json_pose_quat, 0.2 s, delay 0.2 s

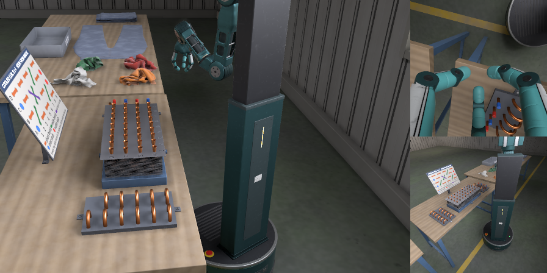R 404 11 183, 15 -5 -99, -68 72 -14, 29, tips 0 -23 152, 20 12 152, -20 11 152. Base. Camera -1284 1243 869, 68 -57 -46, -62 -78 3
{"arm": {"position": [0.404, 0.011, 0.183], "rotation": [0.061, -0.373, 0.925, -0.051], "gripper": 0.029, "thumb": [0.000, -0.023, 0.152], "index": [0.020, 0.012, 0.152], "middle": [-0.020, 0.011, 0.152]}, "base": [0.000, 0.000, 0.000]}

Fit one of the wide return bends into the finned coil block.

{"arm": {"position": [0.380, 0.107, 0.151], "rotation": [0.071, -0.494, 0.864, -0.068], "gripper": 0.030, "index": [0.021, 0.011, 0.152]}}
